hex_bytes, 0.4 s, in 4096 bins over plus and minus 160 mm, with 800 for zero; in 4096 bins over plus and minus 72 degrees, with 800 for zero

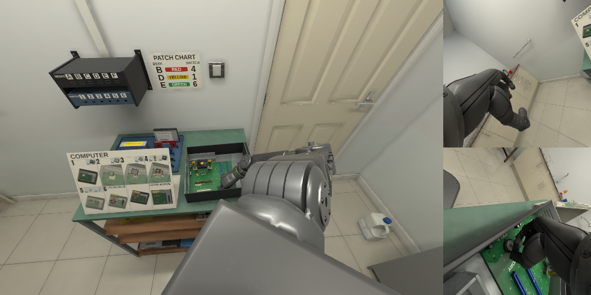R 26 746 439, -10 97 21, -90 0 -44, 0, tips 15 33 90, 17 42 91, 5 37 59, -8 34 53, -17 33 48. L -565 395 -104, -40 91 14, 71 40 -58, 28, tips 13 -11 91, 13 -67 92, 5 -36 62, -8 -34 55, -18 -33 50. Base. Head -60 46. Camera 772, 0 72 70, 100 0 0

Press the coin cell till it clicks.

80D801855800800800FFF8008008008008008008008017F07FA8067EE7FD80D7F2800800800800800800A56800800800800800800800800800800800800800800800800800800800800
